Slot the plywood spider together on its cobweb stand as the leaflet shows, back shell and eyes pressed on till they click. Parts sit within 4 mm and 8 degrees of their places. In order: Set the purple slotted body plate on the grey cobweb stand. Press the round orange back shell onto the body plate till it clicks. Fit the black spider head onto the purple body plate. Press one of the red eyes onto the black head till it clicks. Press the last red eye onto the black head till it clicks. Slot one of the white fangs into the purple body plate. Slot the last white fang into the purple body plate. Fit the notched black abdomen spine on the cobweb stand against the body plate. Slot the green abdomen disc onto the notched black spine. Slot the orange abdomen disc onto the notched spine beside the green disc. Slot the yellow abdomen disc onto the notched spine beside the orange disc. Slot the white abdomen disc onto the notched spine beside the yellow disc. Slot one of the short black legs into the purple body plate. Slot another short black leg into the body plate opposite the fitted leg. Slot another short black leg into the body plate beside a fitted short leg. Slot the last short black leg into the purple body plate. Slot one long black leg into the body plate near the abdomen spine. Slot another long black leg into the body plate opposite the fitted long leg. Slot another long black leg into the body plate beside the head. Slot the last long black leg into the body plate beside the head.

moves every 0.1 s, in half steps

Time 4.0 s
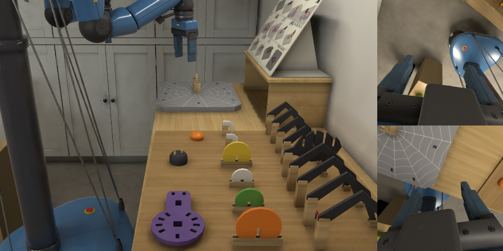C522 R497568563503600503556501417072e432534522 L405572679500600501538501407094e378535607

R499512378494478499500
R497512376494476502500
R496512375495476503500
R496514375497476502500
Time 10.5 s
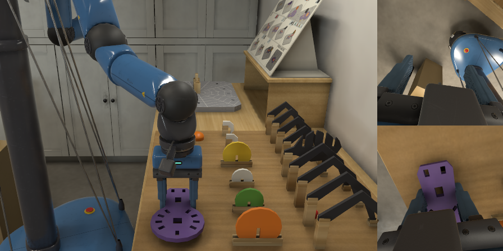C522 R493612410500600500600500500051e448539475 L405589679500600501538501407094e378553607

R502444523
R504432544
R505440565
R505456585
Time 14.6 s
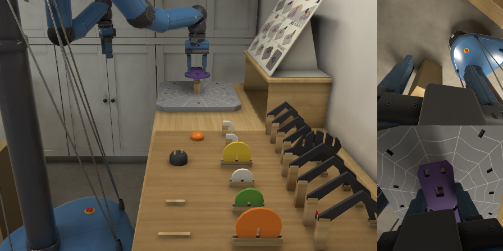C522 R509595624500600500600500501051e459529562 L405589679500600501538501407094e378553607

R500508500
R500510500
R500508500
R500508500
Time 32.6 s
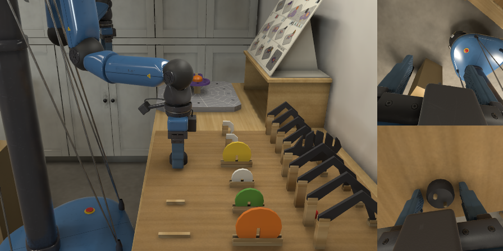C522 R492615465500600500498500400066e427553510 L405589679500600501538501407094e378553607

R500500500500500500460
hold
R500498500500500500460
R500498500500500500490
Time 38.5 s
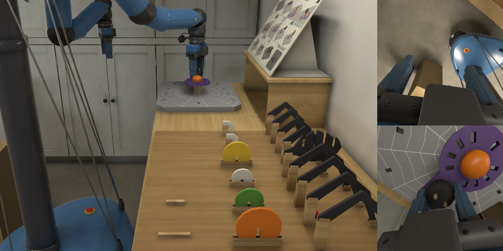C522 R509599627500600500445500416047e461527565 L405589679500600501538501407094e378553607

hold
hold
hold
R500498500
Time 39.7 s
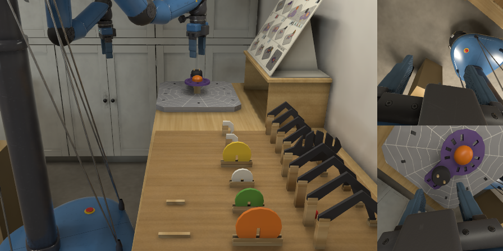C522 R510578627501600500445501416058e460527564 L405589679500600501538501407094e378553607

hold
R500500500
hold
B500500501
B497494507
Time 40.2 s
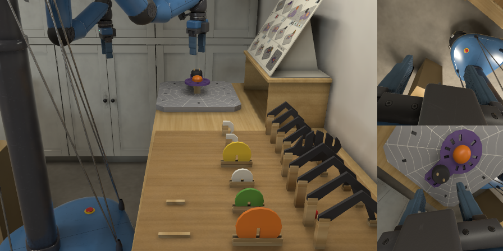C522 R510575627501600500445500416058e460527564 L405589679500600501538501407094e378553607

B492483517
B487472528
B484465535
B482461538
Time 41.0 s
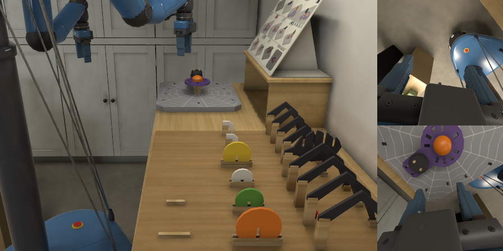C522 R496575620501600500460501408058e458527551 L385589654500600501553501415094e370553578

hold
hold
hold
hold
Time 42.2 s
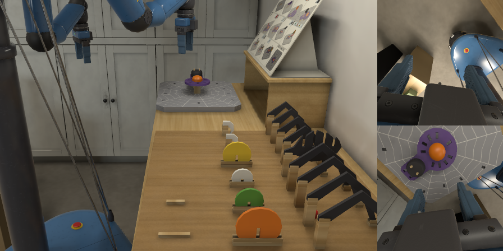C522 R498571612501600501459502409067e458532544 L384589654500600501553501415094e370553578

R531486388515514490500
R531490385518514487500
R531494383514516487500
R531494383510518489500
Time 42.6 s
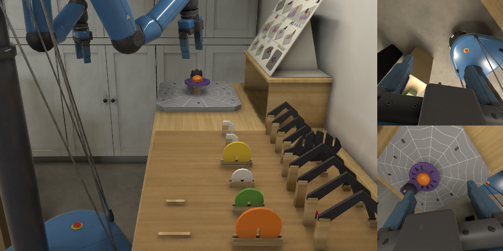C522 R505568587511599513450517415094e453545523 L384589654500600501553501415094e370553578

R531494385507518492500
R531496385505520493500
R533496384501522493500
R532496382499522494500
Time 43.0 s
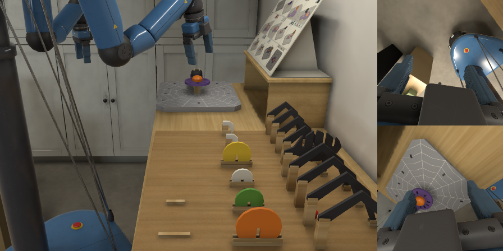C522 R512567561519597515439524425094e447550509 L384589654500600501553501415094e370553578

R532496382499522494500
R533494384499524494500
R533494384497524495500
R532496382498524496500
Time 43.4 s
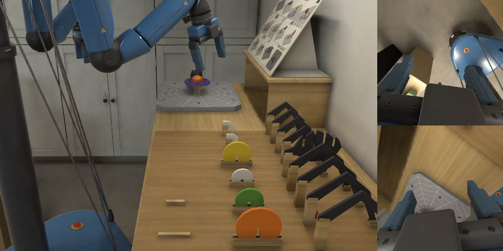C522 R519565535526596512428527436094e442552500 L384589654500600501553501415094e370553578

R532494382496524497500
R533494384496526495500
R533494384496526497500
R532494382495526498500
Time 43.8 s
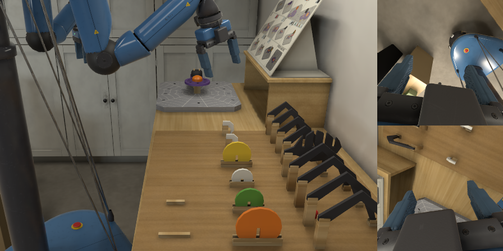C522 R526564510529596505418528450094e443552496 L384589654500600501553501415094e370553578

R532494382495526498500
R532496382496524500500
R534494382496524502500
R534494382496524502500
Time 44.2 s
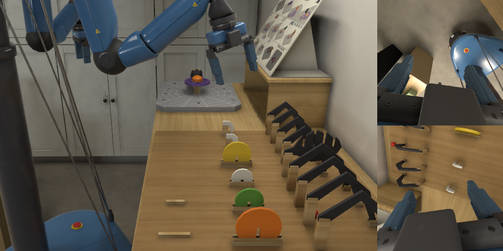C522 R533563484529596498410527466094e449551492 L384589654500600501553501415094e370553578

R534494382496524502500
R532494382497522504500
R532494382498522505500
R534494382499522507500
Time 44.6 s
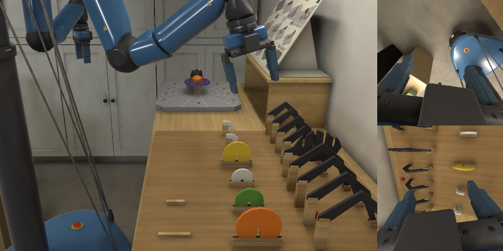C522 R540562458525596492405524482094e460547484 L384589654500600501553501415094e370553578

R534492382503520510500
R532492382504518513500
R532494382507516519500
R532496382510514522500
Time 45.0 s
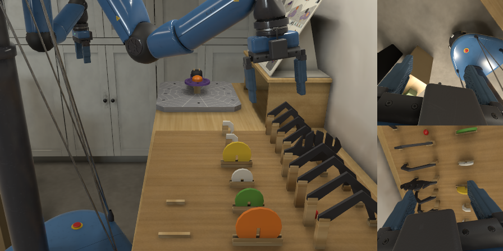C522 R547561432513599493401513496094e475537470 L384589654500600501553501415094e370553578

R530496392510512520500
R528498405509512518500
R521504423505508511500
R513510445502504504500
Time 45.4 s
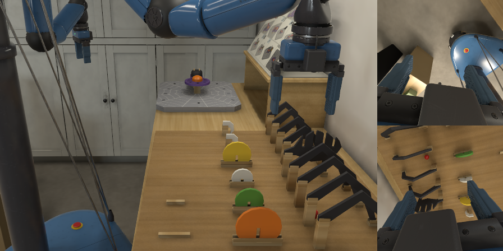C522 R553561411500600500400500504094e488519455 L384589654500600501553501415094e370553578

R508508470
R504500489
hold
hold
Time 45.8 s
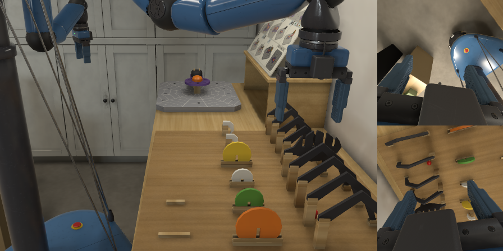C522 R554562407500600500400500505094e489516453 L384589654500600501553501415094e370553578

hold
R500506500e500508500 L500506500e500506500
R500518500e500520500 L500518500e500518500
R500532500e500532500 L500532500e500532500
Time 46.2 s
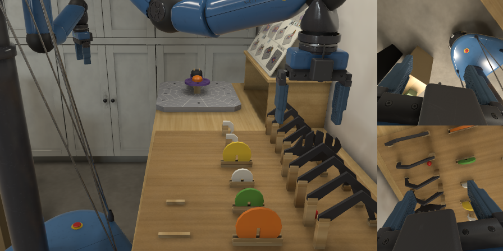C522 R554564407500600500400500505094e489518453 L384591654500600501553501415094e370554578

R500542500e500540500 L500542500e499540498
R500550500e498544501 L500550500e498542496
R500550500e498544501 L500550500e499540498
R500544500e500542500 L500542500e500540500
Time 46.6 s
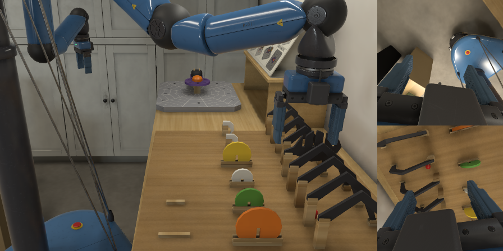C522 R554575407500600500400500505094e489527453 L384602654500600501553501415094e370563578

R500538500e500540500 L500538500e500540500
R500536500e500540500 L500538500e500540500
R500536500e500540500 L500538500e500540500
R500540500e500540500 L500540500e500540500
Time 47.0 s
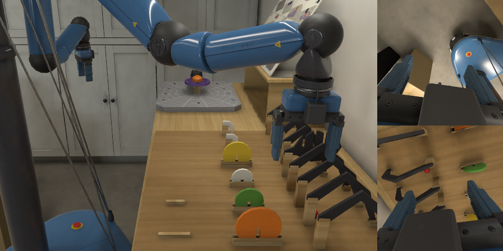C522 R554584407500600500400500505094e489536453 L384611654500600501553501415094e370573578

R500540500e500540500 L498540501e500540500
R500540500e500540500 L498538501e500540500
R500538500e500540500 L500538500e500540500
R500532500e500540500 L500534500e501540502
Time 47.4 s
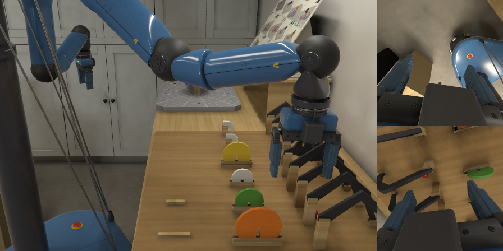C522 R554593407500600500400500505094e489545453 L384620654500600501553501415094e370581578

R500520500e502534499 L500522500e501536502
hold
L500500500
hold
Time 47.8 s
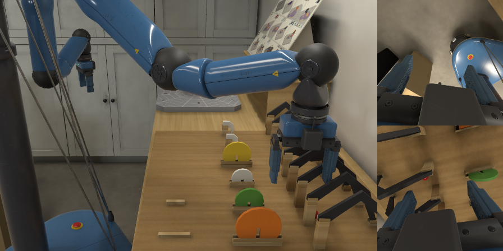C522 R554595407500600500400500505094e489549453 L384622654500600501553501415094e370586578

R498502501
hold
R500502500
R500506500
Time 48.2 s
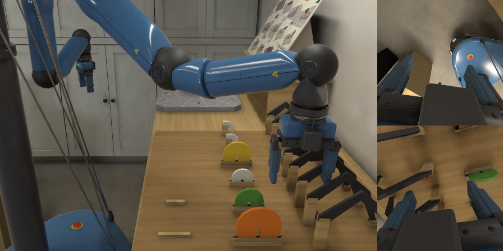C522 R554595407500600500400500505094e489549453 L384623654500600501553501415094e370586578

R500508500
R500510500
R502512499
R502512499
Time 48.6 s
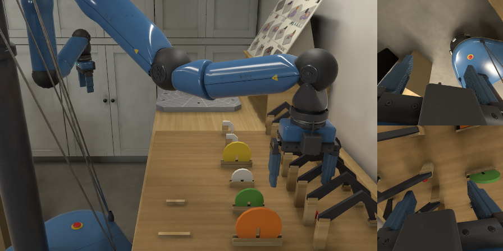C522 R554598407500600500400500505094e489550453 L384623654500600501553501415094e370586578

R500510500
R500510500
R500510500
R502510499
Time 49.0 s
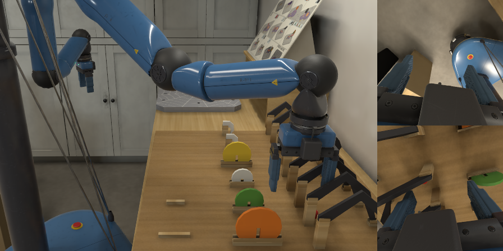C522 R554600407500600500400500505094e489550453 L384623654500600501553501415094e370586578

R502512499
R502510499
R500510500
R500510500
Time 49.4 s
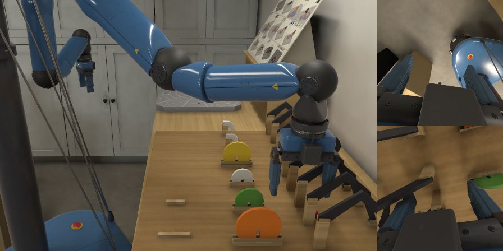C522 R554603407500600500400500505094e489550453 L384623654500600501553501415094e370586578

R500510500
R500510500
R500510500
R500510500
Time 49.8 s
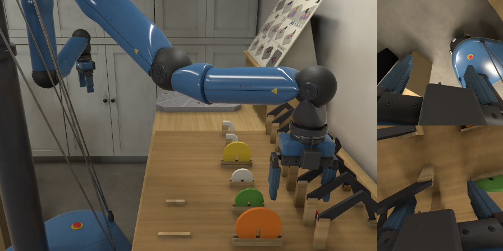C522 R554605407500600500400500505094e489550453 L384623654500600501553501415094e370586578

R500510500
R498510501
R498510501
R500510500
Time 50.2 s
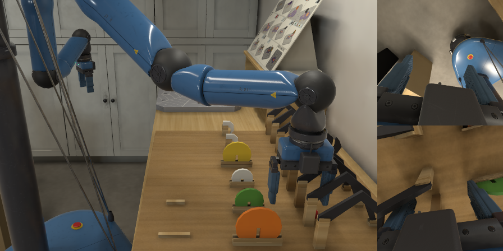C522 R554607407500600500400500505094e489550453 L384623654500600501553501415094e370586578

R500510500
R500510500
R500510500
R500510500
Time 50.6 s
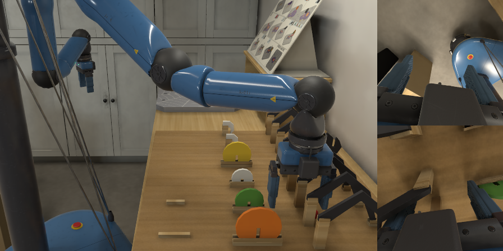C522 R554610407500600500400500505094e489550453 L384623654500600501553501415094e370586578

R500510500
R500510500
R500510500
R500510500
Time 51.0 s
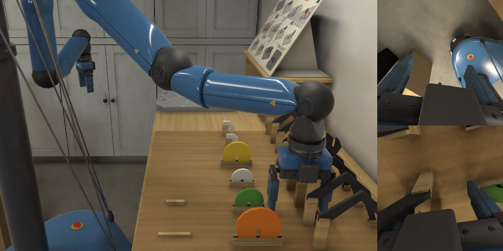C522 R554612407500600500400500505094e489550453 L384623654500600501553501415094e370586578

R500510500
R500510500
R500508500
R500504500
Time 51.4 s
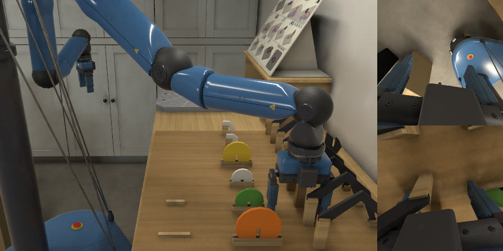C522 R554615407500600500400500505094e489549453 L384623654500600501553501415094e370586578

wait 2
R500500500500500500460
R500500500500500500460
R500498500500500500460
hold
R498500501500500500460
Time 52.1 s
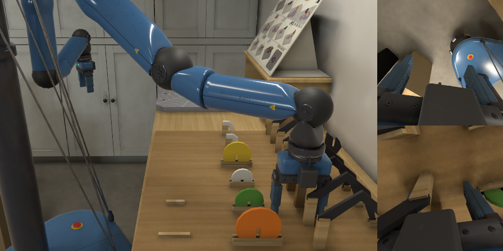C522 R554615407500600500400500505080e489549453 L384623654500600501553501415094e370586578

R498500501500500500460
R500500500500500500460
R500500500500500500460
R500500500500500500460
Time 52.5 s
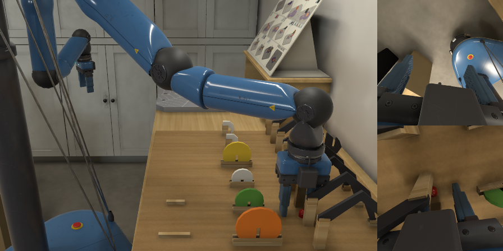C522 R554615407500600500400500505036e489549453 L384623654500600501553501415094e370586578

R500500500500500500464
hold
hold
hold
hold
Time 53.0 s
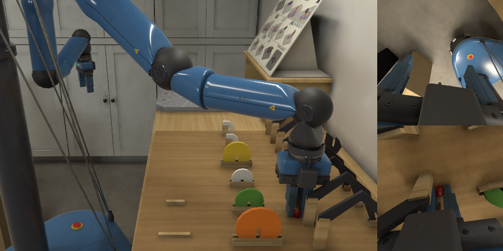C522 R554615407500600500400500505016e489549453 L384623654500600501553501415094e370586578

R500480500
R500458500
R498430501
R497408504
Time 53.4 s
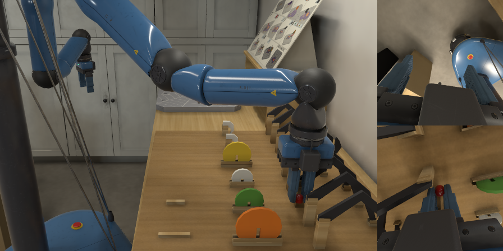C522 R554603407500600499400500505016e488550453 L384623654500600501553501415094e370586578

R495396513
R494400525499498498500
R495426536492494488500
R493456546484492476500
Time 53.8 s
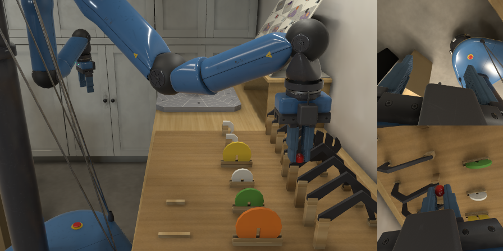C522 R554586412505600496400505503016e487553456 L384623654500600501553501415094e370586578

R486476562484490470500
R481492589485488474500
R477500609488484479500
R477502618491480482500
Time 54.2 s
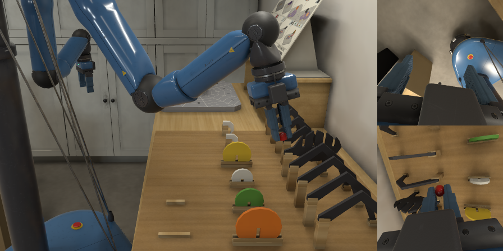C522 R549582434528595486404526489016e475570470 L384623654500600501553501415094e370586578

R476504620493478486500
R476504622497476488500
R476502622497474490500
R476502622498474492500
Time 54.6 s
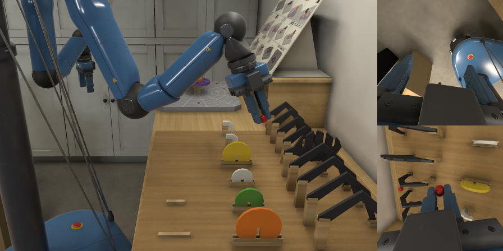C522 R544583461539592488411534471016e463579483 L384623654500600501553501415094e370586578

R476502622499472494500
R476502622500470496500
R476504622501470497500
R474504621502470499500
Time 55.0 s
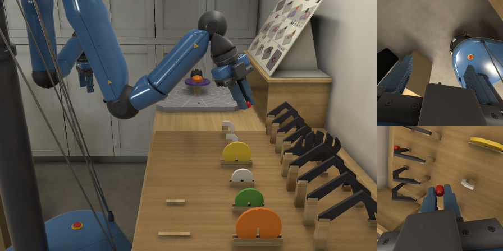C522 R538583488543590497420536452016e454583492 L384623654500600501553501415094e370586578

R474502621502468499500
R476502622502468499500
R476502622502468499500
R476502622503468501500
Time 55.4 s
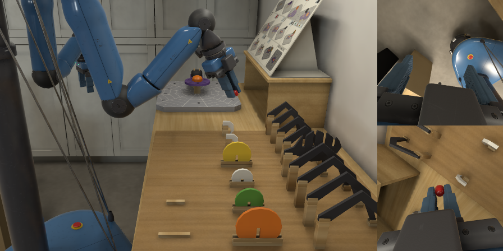C522 R533583514543590507434537435016e449584498 L384623654500600501553501415094e370586578

R476502622503468501500
R476502622501468502500
R476502622502468504500
R476502622502468504500
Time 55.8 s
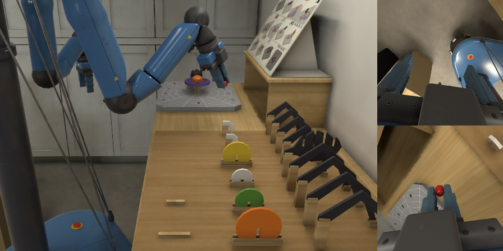C522 R528583541539590518451537421016e450583504 L384623654500600501553501415094e370586578

R475502623500470504500
R475500623498470505500
R476500622498470505500
R476502622496472506500
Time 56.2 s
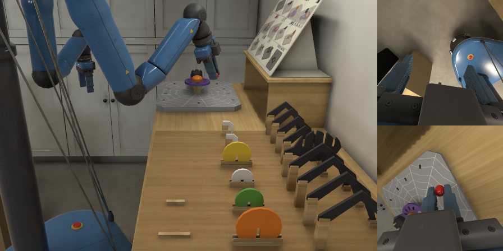C522 R523584568531592523468533411016e455580514 L384623654500600501553501415094e370586578

R475502623495474507500
R475500623493474508500
R476500622490476511500
R476502622486478513500
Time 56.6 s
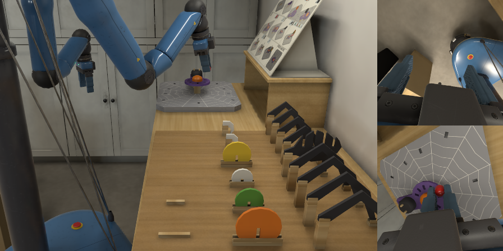C522 R517584595520596521483524404016e461573530 L384623654500600501553501415094e370586578

R477502618483480515500
R477500609479482517500
R479500599477484518500
R483502586479488517500
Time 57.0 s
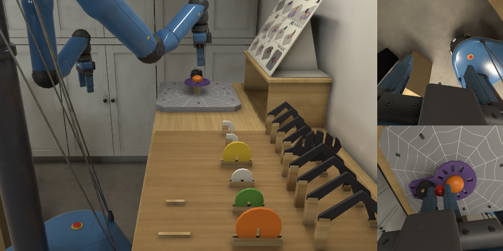C522 R513585618505600506494506400016e467556550 L384623654500600501553501415094e370586578

R486506569482492513500
R490512545490496507500
R493514523
R496510511
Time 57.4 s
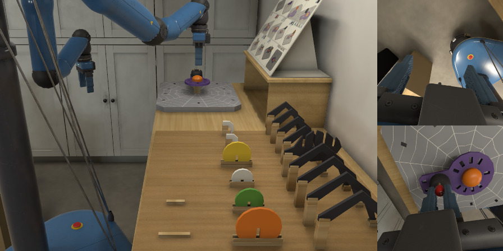C522 R511587626500600499496499400016e469543560 L384623654500600501553501415094e370586578

hold
hold
hold
R499502498
R497506499
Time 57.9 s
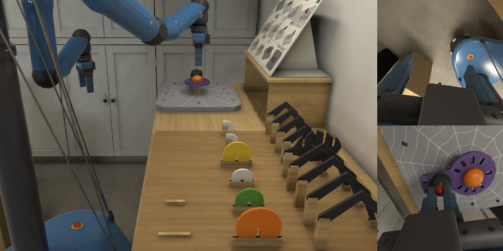C522 R511587627500600500496500400016e469544560 L384623654500600501553501415094e370586578

R497510499
R498510501
R500508500
R500508500
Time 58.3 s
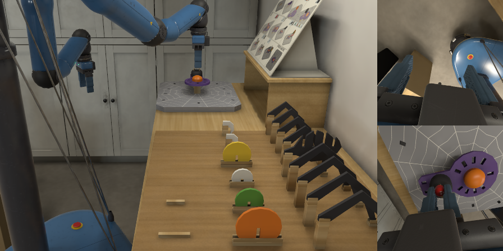C522 R510590627500600500496500400016e469544560 L384623654500600501553501415094e370586578

R500508500
R500508500
R500508500
R499510498
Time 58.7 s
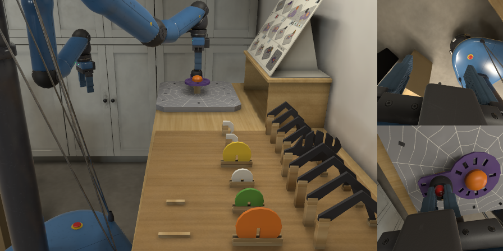C522 R510592627500600500496500400016e469544560 L384623654500600501553501415094e370586578

R500510500
R500508500
R500512500
R500516500
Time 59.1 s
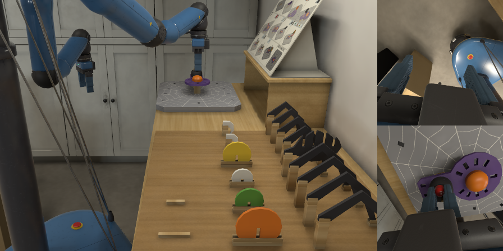C522 R510593627501600500496500400016e469545559 L384623654500600501553501415094e370586578

R500512500
R500508500
R500504500
R500500500
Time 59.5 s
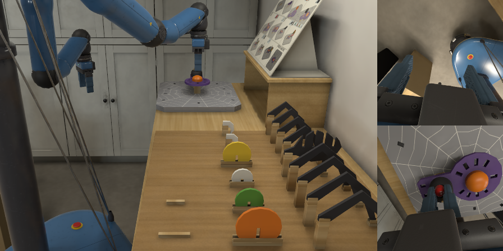C522 R510593627501600500496500400016e469545559 L384623654500600501553501415094e370586578

hold
hold
R500500500500500500510
R500500500500500500509
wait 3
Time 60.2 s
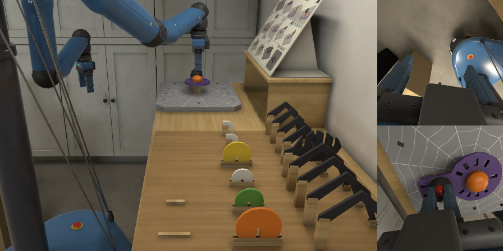C522 R511593627500600500496500400016e469545559 L384623654500600501553501415094e370586578

hold
R502498499
R502494499
R500482500
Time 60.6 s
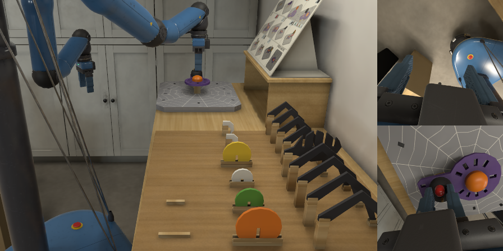C522 R511592627500600500496500400025e469544559 L384623654500600501553501415094e370586578

R499464498
R500438496504500498500
R503420492508500494500
R505430482518500487500
